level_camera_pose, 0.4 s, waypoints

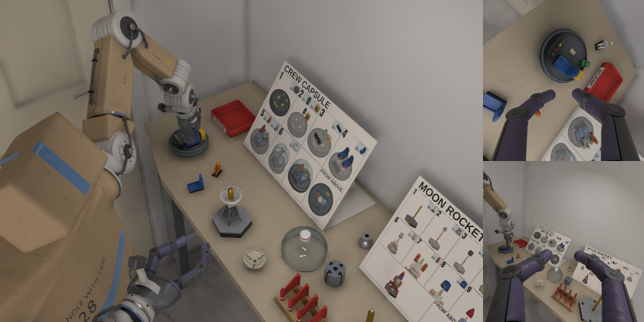R -103 880 682, 50 7 86, 85 -20 -48, 32, tips 0 -25 146, 0 24 147. L -161 1247 1395, 9 91 40, 26 -41 87, 24, tips 0 21 146, 0 -20 147. Base. Camera 1362, -1 70 71, 100 2 0
R474720421550507586585480452032t500500500i500500500 L460812599509591540526459587024t500500500i500500500 B500500500

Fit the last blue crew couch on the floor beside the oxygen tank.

Ri500501500 L463811586499590543566468568025
